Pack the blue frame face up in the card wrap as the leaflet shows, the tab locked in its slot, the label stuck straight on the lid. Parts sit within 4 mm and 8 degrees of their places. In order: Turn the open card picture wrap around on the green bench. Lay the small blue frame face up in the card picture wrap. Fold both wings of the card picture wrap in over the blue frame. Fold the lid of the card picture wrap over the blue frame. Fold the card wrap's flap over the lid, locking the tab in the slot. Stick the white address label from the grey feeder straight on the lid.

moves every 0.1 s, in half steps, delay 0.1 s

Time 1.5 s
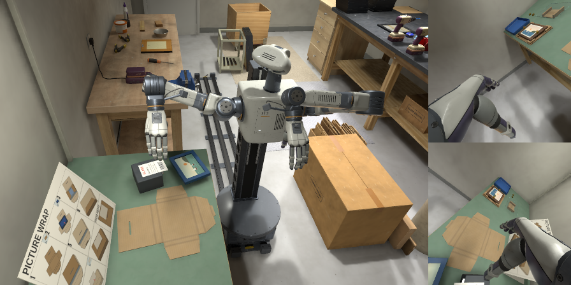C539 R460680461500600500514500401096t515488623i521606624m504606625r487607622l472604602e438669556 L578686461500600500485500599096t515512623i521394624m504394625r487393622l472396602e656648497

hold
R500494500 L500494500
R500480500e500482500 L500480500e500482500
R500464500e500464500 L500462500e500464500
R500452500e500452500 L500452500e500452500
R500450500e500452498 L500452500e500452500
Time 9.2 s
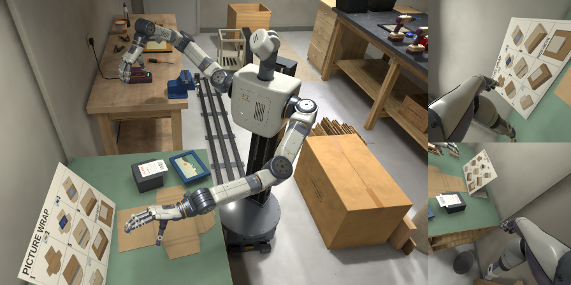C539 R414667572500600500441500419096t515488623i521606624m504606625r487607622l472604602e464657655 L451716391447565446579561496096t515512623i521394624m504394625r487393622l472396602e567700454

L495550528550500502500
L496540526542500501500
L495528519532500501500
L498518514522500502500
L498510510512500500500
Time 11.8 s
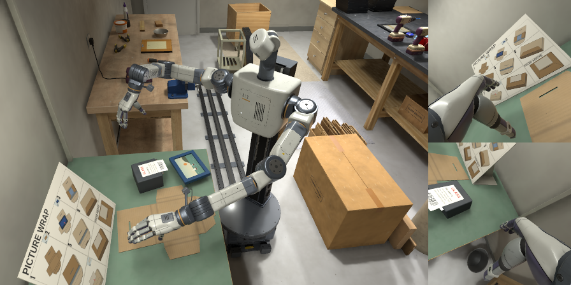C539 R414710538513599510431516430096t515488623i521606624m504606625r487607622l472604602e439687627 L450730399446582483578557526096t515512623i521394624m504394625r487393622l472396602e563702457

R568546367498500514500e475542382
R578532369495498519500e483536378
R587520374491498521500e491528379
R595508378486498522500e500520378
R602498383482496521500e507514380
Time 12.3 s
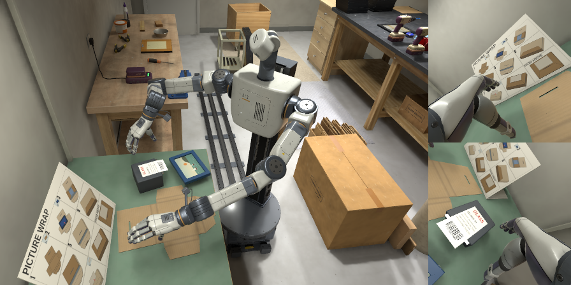C539 R431720505500600508429505430096t515488623i521606624m504606625r487607622l472604602e434698596 L450730399446582483578557526096t515512623i521394624m504394625r487393622l472396602e563702457

R607488392478494523500e515508385
R609480404476492520500e522504392
R607476418475492518500e526498401
R601474429475492516500e526492413
R595474442475492514500e527488423
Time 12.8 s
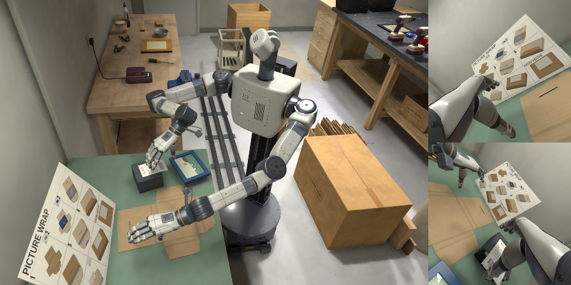C539 R457717478481598489434479428096t515488623i521606624m504606625r487607622l472604602e438699567 L450730399446582483578557526096t515512623i521394624m504394625r487393622l472396602e563702457

R587474453478492511500e527490433
R575478464480492509500e525494445
R561482473485494506500e521494457
R545486483489496504500e515496470
R528490490491496503500e511496482
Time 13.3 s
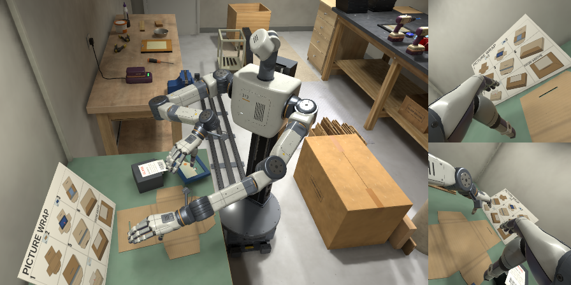C539 R478711466473592470441460430096t515488623i521606624m504606625r487607622l472604602e444697551 L450730399446582483578557526096t515512623i521394624m504394625r487393622l472396602e563702457

R513496496e503498494
hold
hold
R498506498
R492530489
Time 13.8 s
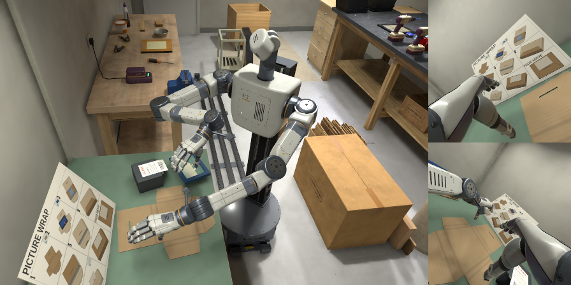C539 R482709464473590466443456430096t515488623i521606624m504606625r487607622l472604602e446696549 L450730399446582483578557526096t515512623i521394624m504394625r487393622l472396602e563702457

R483556477
R479574470
R477576470e502530511
R479574470e505528507
R480566474e505526507
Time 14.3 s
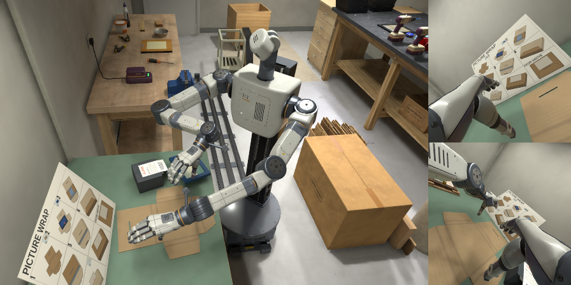C539 R478723459473590467443457430096t515488623i521606624m504606625r487607622l472604602e446703551 L450730399446582483578557526096t515512623i521394624m504394625r487393622l472396602e563702457

R488544484
hold
hold
R500500500
hold
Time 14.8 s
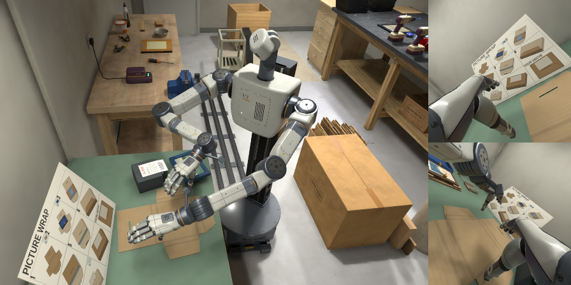C539 R475732455473590466443457430096t515488623i521606624m504606625r487607622l472604602e447707551 L450730399446582483578557526096t515512623i521394624m504394625r487393622l472396602e563702457

hold
R499534506 L499534504
R498564510 L498564510
R499560508 L499564508
R498534502e501512506 L498536502
R500520500e502504500 L500520500
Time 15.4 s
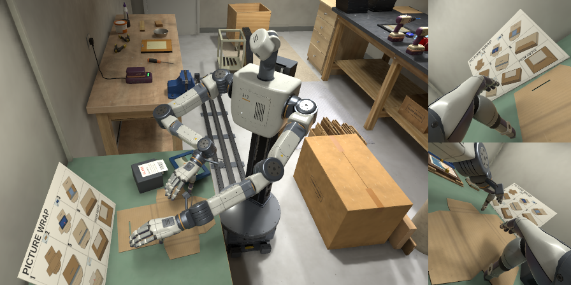C539 R475741456473590466443457430096t515488623i521606624m504606625r487607622l472604602e448711554 L450739401446582483578557526096t515512623i521394624m504394625r487393622l472396602e561707460

R502516500e502504500 L502516500
R502510500
R500506500 L500508500
L498508500
hold
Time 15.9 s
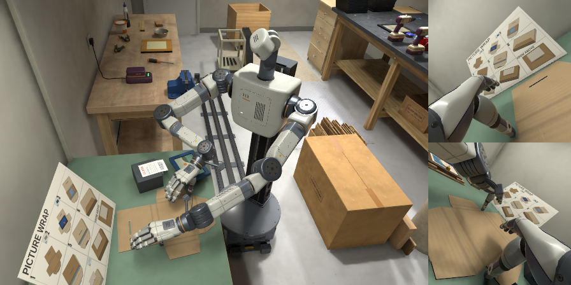C539 R475744457473590466443456430096t515489623i521606624m504606625r487607622l472604602e448712554 L450742401446582482578557526096t515511623i521394624m504394625r487393622l472396602e560708461

Lt500502499
R497504495t501498499 L500504502
R495500491 L503502507
R496500485500498502500 L516502499500500498500
R499500480500494502500 L540502480501498496500t502502500
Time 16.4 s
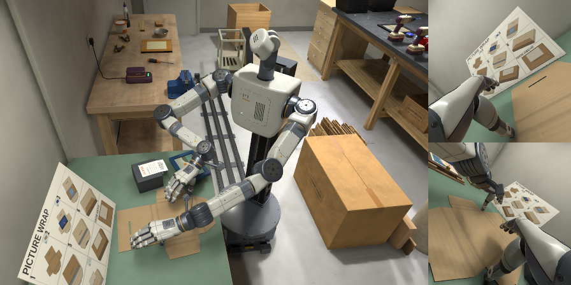C539 R475744456473590467443457430096t515486622i521606624m504606625r487607622l472604602e448712554 L450742401447583483579556525096t514511623i521394624m504394625r487393622l472396602e561708461

R499500480498492502500 L556502467503498494500t501503499
R495500481498490500500 L562504466503498494500
R482500487500488500500t502502501 L559504473503498492500
R469500493500486500500t502503501 L557504485503496492500
R462502496498484500500 L554504495503494492500e568490469
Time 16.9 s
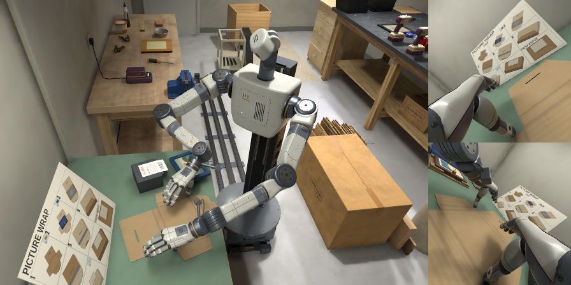C539 R473744451476590465450457425096t516485622i521606624m504606625r487607622l472604602e447711554 L464743394452586483581551528096t516511623i521394624m504394625r487393622l472396602e573709454

R456502495498484500500t500504501 L554504503503494492500t500503499
R453502490498482502500t499504501 L559504510503494492500
R452502484498482502500t498505501e482478525 L562504516503492494500t501502499
R453502478500480500500 L564502521503490496500t502500500
R456502473500480500500t498505501 L561502526503490496500t504499500
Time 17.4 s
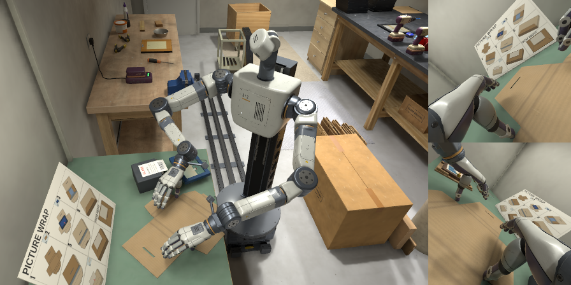C539 R462744449481590461462457418096t516488623i521606624m504606625r487607622l472604602e442707562 L480743396458589482582546534096t514513622i521394624m504394625r487393622l472396602e592707447

R457502465498478500500 L560504532503488496500t502498500
R462502461498478500500 L559502538503486496500t502498501
R467502456498480500500 L556500544502484498500t501497501
R472502449498480500500 L553500549502484500500
R479502444498480500500t501501500 L546502552502484500500t503498501
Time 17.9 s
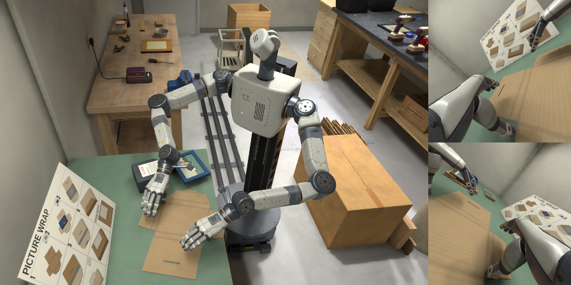C539 R453744439490590458477457413096t514491623i521606624m504606625r487607622l472604602e441701561 L495744406462590478578544545096t515509623i521394624m504394625r487393622l472396602e611712447

R485502441498480502500 L540502555502482500500t503499500
R494502438498480502500e521460445 L533502558500482498500
R500502437496480499500t502502500 L529502559500482498500t501501499
R504502438496484499500 L521502558500482500500
R512504439496486499500 L515502559500482500500t499503500
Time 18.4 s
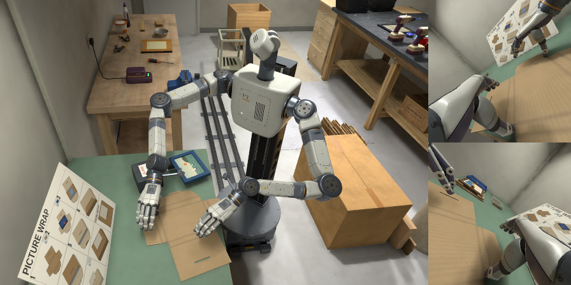C539 R451744424497590456493456410096t515491623i521606624m504606625r487607622l472604602e445691548 L505744420466590472570544556096t517507623i521394624m504394625r487393622l472396602e621721452

R518504442494490501500t502502501e560436419 L509502558500482498500t499504500e492518509
R517500444492494501500e572444421 L503502553502482498500e478524513
R521496449492492501500t502502501e568472434 L498502548502482500500t500502500e471528514
R523496447488494500500 L495502546500482500500
R526496452488494500500t502501500 L491502543500482498500
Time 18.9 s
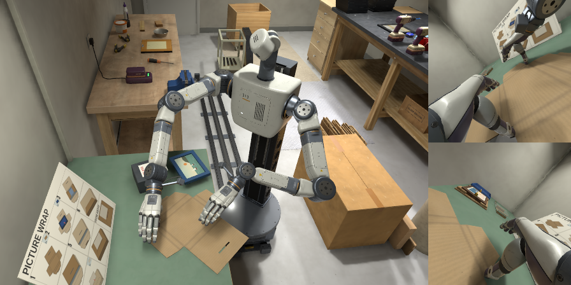C539 R455743411501587452502452413096t515492623i521606624m504606625r487607622l472604602e459677530 L507743434470590468560544567096t514512623i521394624m504394625r487393622l472396602e618728456

R526500464490498500500t501498500e521538483 L490502539500484498500t501501500e473516506
R527496472490498500500t500497500e509540493 L486502534500486500500e462518512
R524498478492498499500t499496500e504542499 L487502528500486500500
R519500483494498499500t500497499e507530495 L489502520500490500500t503501500
R508500489496500499500e505518497 L494502509
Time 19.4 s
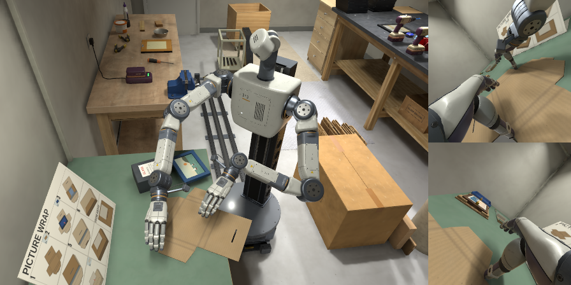C539 R462742403503583445504445417096t514489623i521606624m504606625r487607622l472604602e466685525 L504744443475590464550543575096t513512623i521394624m504394625r487393622l472396602e608733459

R501494494e502502500 L500496502
R496488497e500492498 L504488501t503501500
R494464497t501501500e498470500 L506466503
R492436497t500500501e498448502 L508436503t499500500
R492412497e497432504 L508412503
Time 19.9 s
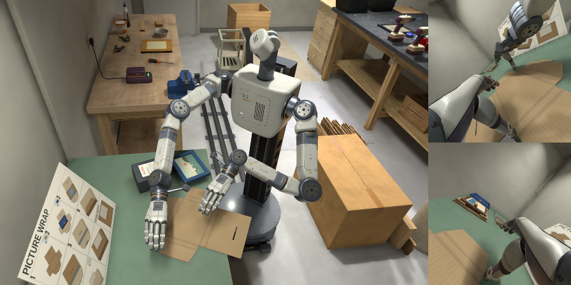C539 R462737401503583444504444418096t516488622i521606624m504606625r487607622l472604602e466684524 L505739444475590464550544575096t517513623i521394624m504394625r487393622l472396602e606733459

R498406498 L504406503
R498428500 L500428502500500498500
R500462500 L498462500
hold
hold
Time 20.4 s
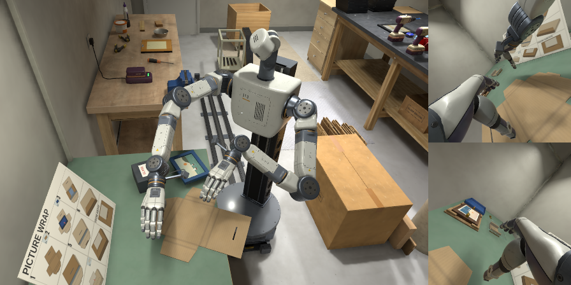C539 R461720401503583444504444418096t515488623i521606624m504606625r487607622l472604602e467669525 L505722444476590464550543575096t515513623i521394624m504394625r487393622l472396602e600726455

hold
hold
Ri499500500m500493500r500499500
Ri497500500m500467494r500480501l501492504
Ri495500500m501445473r501448487l503463506
Rm502449457r502437457l507439486
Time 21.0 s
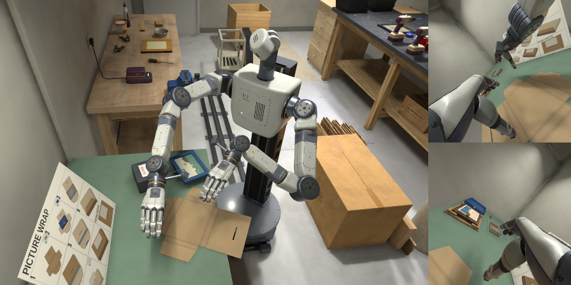C539 R461721401503583444504444418092t515488623i519606624m504584623r488594623l472599605e467669525 L505722444476590464550543575096t515513623i521394624m504394625r487393622l472396602e600726454

Ri497500500m502472461r502458447l506447460
Rr502486461l505473456
Rm500497492r501499487l501496474
Rm500500494r500500498l500500491
Rr500500498
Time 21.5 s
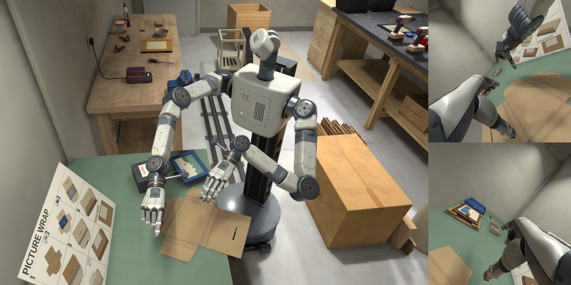C539 R461721401503583444504444418072t515488623i515605624m506543578r490540569l479539564e467669525 L505722444476590464550543575096t515513623i521394624m504394625r487393622l472396602e600726454

Rr500501497l500500498 Li499500500m500505500r500501500
Rr500500498l500500498 Li498500500m500529496r500518501l500506503
Rr500500499 Li496500500m501553477r501548490l503533506
Rr500500499l500500498 Li495500500m502552460r502562461l507560489
Lm502531456r502544449l507556460
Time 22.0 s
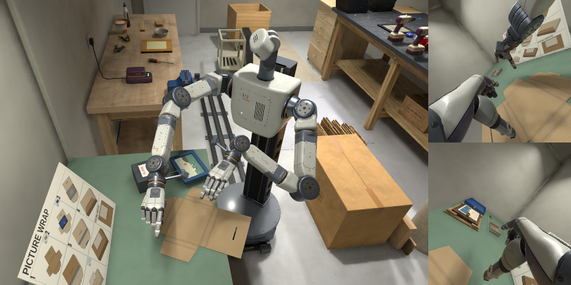C539 R461721401503583444504444418072t515488623i515605624m506544574r490540567l479538561e467669525 L505722444476590464550543575082t515512623i518395624m505437612r488429618l474418609e600726454

Lm501511471r502518460l503529455
Lr501503484l500504471
Lr500500497l500499489
Lr500499495
B500500493
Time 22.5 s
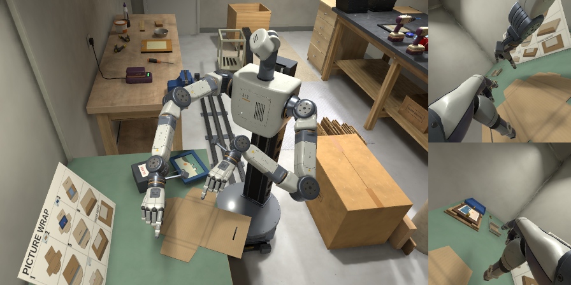C539 R461721401503583444504444418072t515488623i515605624m506544574r490540566l478539560e467669525 L505722444476590464550543575071t515513623i515396624m506457574r490460570l478461561e600726454

Lr500500497 B500500479
L500500502 B500500468
B500500468
B500500480
hold
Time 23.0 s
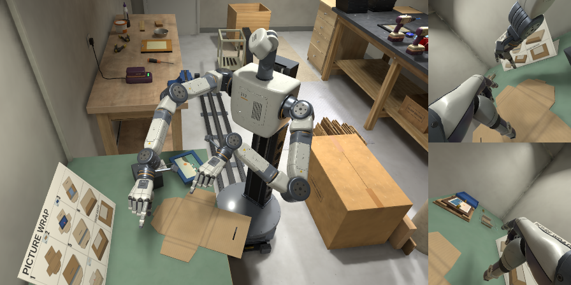C539 R446721411498582443497443418072t515488623i515605624m506544574r490540566l478539560e463669533 L494722451473590466556543570071t515513623i515396624m506457574r490460567l478461560e591726453

hold
hold
hold
hold
hold
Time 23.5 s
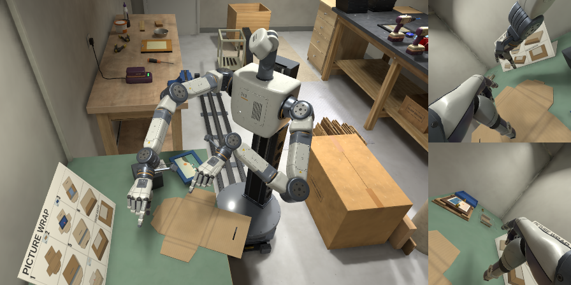C539 R446721411498583444497444418072t515488623i515605624m506544574r490540566l478539560e463669534 L494722451473590466556543570071t515513623i515396624m506457574r490460567l478461560e590726452

hold
R501502504t500502501i500497501 L502500500t500499500i500501500
R498506534506500499500t500516501i500484500 L507504509504496499500t500488501i500512501
R497508568512502500500 L511506520507492495500t500487502i500512501
R498506597514502498500i500487495 L513506531509490493500t500486499i500510499
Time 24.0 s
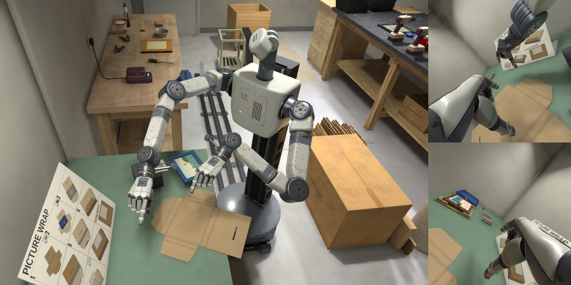C539 R446722416498584446496446416060t515495624i515594625m506544574r490540566l478539560e460668537 L495723452474591467555542572060t515506624i515405626m506457574r490460567l478461560e589726453

R502510612516500499500t500505500i501487483 L514504537511490494500t500489493i500509489
R504510614518500499500 L516504537513488494500t500488486i500511483
R506510610520500499500t500499497i500497492 L517502535513488494500t501487488i500509490l500500499
R508508601519500497500t501505494i500500497 L513500533511488494500t500485497i501512498m500500498r500500498l501499498e466498509
R505504594517502497500t501511486 L506496535509492493500t500498494i500501496m501500500r500500499l501500500e474442471
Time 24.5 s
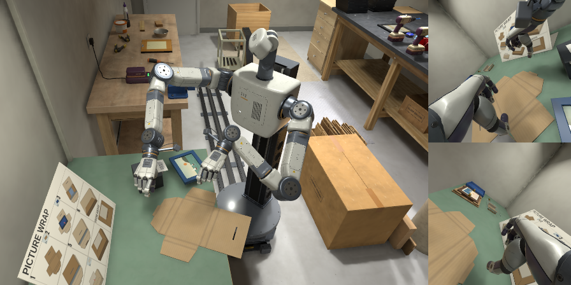C539 R447723443497591459495458409043t515504624i516579610m506544574r490540566l478539560e446659559 L499724461481595475550531581031t516485612i515421612m506457574r490460566l478461560e583728456

R505502592516502499500t501512489i500498499 L506496535509490493500t499502495e484376435
R506502600518502499500t500514499i501490497m500500498r500500498l501501498 L513498534511488494500i500495495m500500501r500500501l500500501e487348433
R509502605521500497500t499497502i500501500m500499500r499500500l500501500e506438562 L515500535513486492500t500502499e479364456
R509502609521502497500t499498494i500503500m500500501r500500501e503452569 L512498538515486492500t501501500e471384479
R511502607521502497500t500496492r500500501l500500501e495474578 L509500544513486492500e467406493
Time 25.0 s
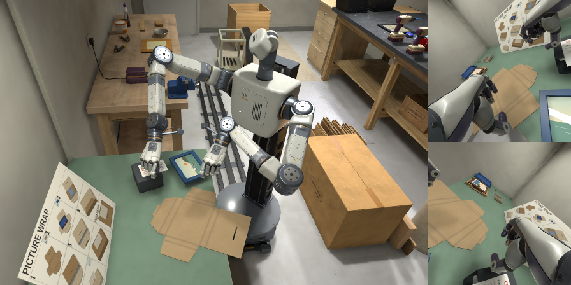C539 R449724469498596472493472404027t516517616i516575607m506543573r490540565l479539559e444647576 L502724470489598482543521588030t515484607i516422607m506457574r490460566l479461560e578703445

R513502606520502499500e488498587 L507502546513488492500e463426502
R513502604520500499500t500500497e483520592 L505506545513488492500e464444508
R515502604521500497500e480540598 L503514545513488492500e462460512
R516510600521500497500e483552592 L502524547513488492500e465476517
R515524594521502497500e485564581 L501530545513490494500e465486517
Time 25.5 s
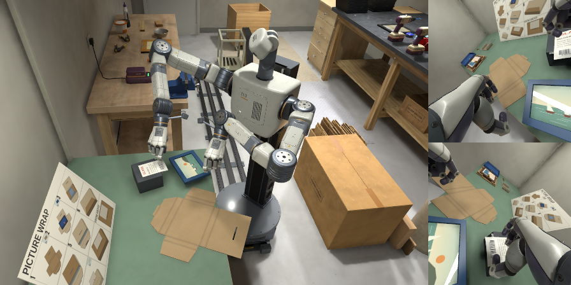C539 R452724496499599488492488401031t516516607i516578608m506544575r490540566l479539560e440648600 L504726482496600493533508594031t516485608i516421607m506457574r490460566l479461560e568685446

R515540580518502499500e487568565 L500534538511490494500e467488517
R513550559514502498500e489566543 L497532532507492495500e471484516
R510544536508500499500e494540523 L496524522505496497500e478484513
R505524517 L498512510e491490505
hold
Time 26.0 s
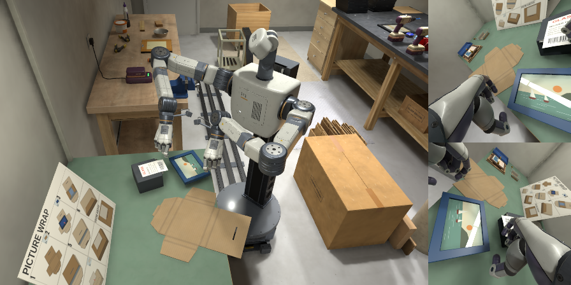C539 R456733513500600500491500400031t516516607i516578608m506544575r490540566l479539560e437663614 L504733491500600499527501596031t516485608i516421607m506457574r490460566l479461560e561681450

hold
L500500500
hold
hold
hold
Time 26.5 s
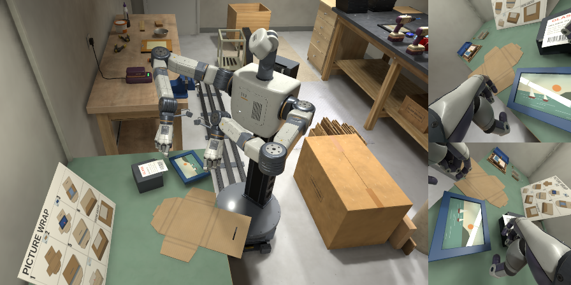C539 R456734513500600500491500400031t516516607i516578608m506544575r490540566l479539560e437664614 L504734491500600500527500596031t516485608i516421607m506457574r490460566l479461560e560681450

R504538501 L495538503e491488505
R506572501e490542486 L493572507500498500500e480478513
R506572501e490546486 L491568505e482488513
R504544499 L489542502e487500508
R509520497 L493520503e491508507
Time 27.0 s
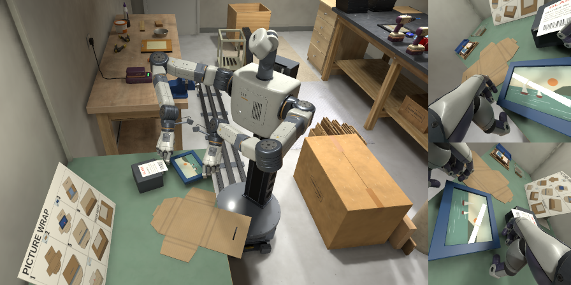C539 R457745513500600500491500400031t516516607i516578608m506544575r490540566l479539560e436670612 L502745492500600500526500596031t516485608i516421607m506457574r490460566l479461560e557678452

R513508496 L493508503
R513504496 L489502504
R511502494 L485500506
R511500496 L485500506
R511498496 L489500504
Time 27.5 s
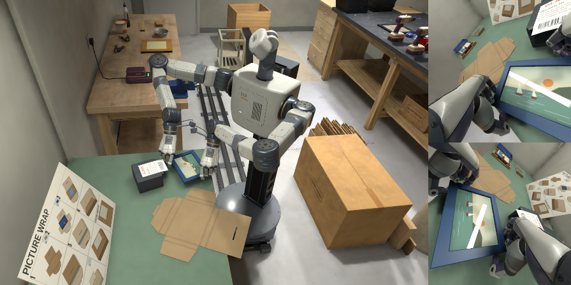C539 R459747512500600500491500400031t515516607i516578608m506544575r490540566l479539560e435671610 L500747493500600500526500596031t516485608i516420608m506457574r490460566l479461560e555680453

R511498498t501500500 Li500502500
R509496497t502500500 L495496503
R507488497t503501500 L495488503t501499499i501504499
R507478497 L495478503i501505499
R506470499t504502499i500499500 L495470503
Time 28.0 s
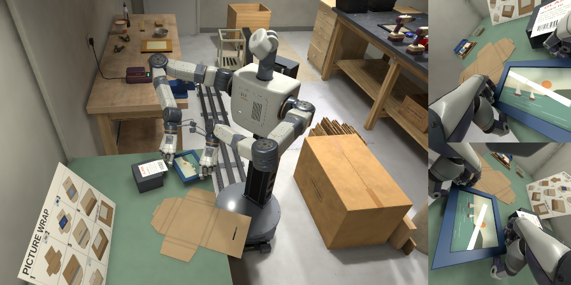C539 R460746512500600500490500400033t513514608i516579608m506544575r490540566l479539560e435671610 L499746493501600500526500597032t515485607i515418608m506457574r490460566l479461560e554680454

R506470499 L497468504i501506499
R506480499t505502498i500498499 Li501507499
R505490497 L495490503
Rt505502498 Lt502500499i501508498
hold
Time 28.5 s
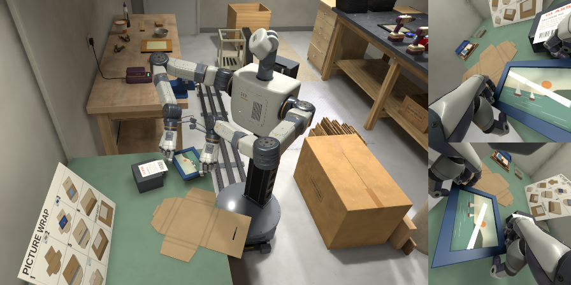C539 R460741512500600500491500400032t514515608i516579608m506544575r490540566l479539560e436669611 L499741493500600500526500597032t515485607i515419608m506457574r490460566l479461560e555677454

R507496497t505502498i500497499 Li501509498
Lt502499499
Rt506502498 Lt503499499i502510498
R508488489500504500500 L495488491502506500500
R512470474500510500500 L493472466502512500500i502511498
R518456454500516500500t506502498i500497500 L494458440500518502500
R524456441500522500500e499468429 L495458420500524502500i502511497e573462463
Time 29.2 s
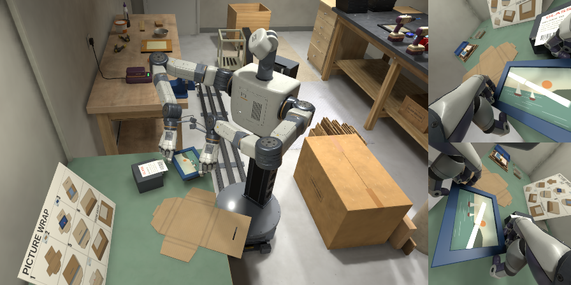C539 R460739510500600500488500401031t515515607i516579607m506544575r490540566l479539560e436668609 L499739490501600500529500596032t516485607i515419608m506457574r490460566l479461560e558675451

R525466433500526500500e501468417 L492466412500528500500i502511497e579468464
R525480431498528500500e505478410 L490480409500530500500i502512497e578484468
R525492431498528500500e507486406 L488492411500530500500e578496472
R526496429500528500500t506502497 L488496411500528502500e568500479
R528496430500528500500i500496499 L490498413500528502500e561502484
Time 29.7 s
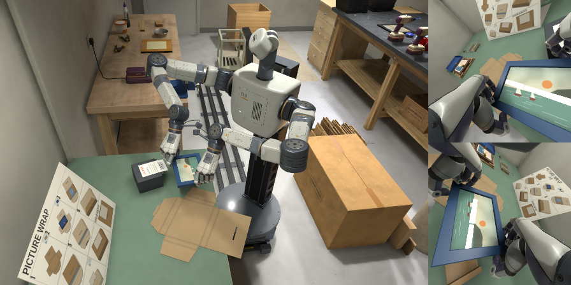C539 R464733495500600500467500406031t515515607i516579608m506544575r490540566l479539560e436663591 L498733467501600500549499587032t516485607i516420608m506457574r490460566l479461560e578670443

R528496430498528500500 L490498415500530502500i502513496
R528496428498526500500 L488496415500530502500t503498498
R528496426500526500500 L487496417500530502500
R528496426500528500500t506501498 L485498419500530502500
R530496426498528500500e543496408 L485498420500530502500i502513496e523504498
